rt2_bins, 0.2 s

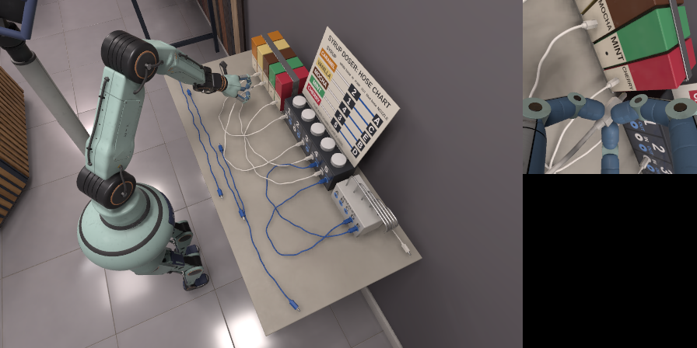R 567 313 168, 74 17 -65, 51 -77 38, 12, tips 0 -15 132, 9 5 129, -14 9 133. Base. Camera 246 -564 1086, 20 45 -87, 91 -40 -1

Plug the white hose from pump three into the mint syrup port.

0 143 144 117 127 132 109 255 128 127 128 129 129 128 127 128 129 128 128 128
